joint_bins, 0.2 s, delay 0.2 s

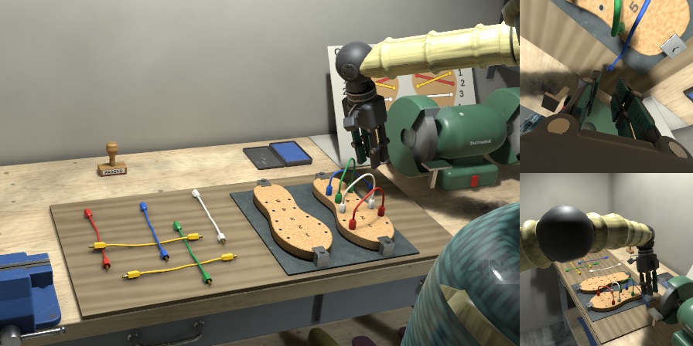R joints 128 49 36 86 102 82 -69, 783 -544 955, -10 -30 -95, 99 5 -12, 28. Torso joints 587. Camera -191 627 1652, 67 -58 -46, -62 -78 8

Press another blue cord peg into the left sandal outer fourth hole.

123 128 127 126 128 125 130 53 128
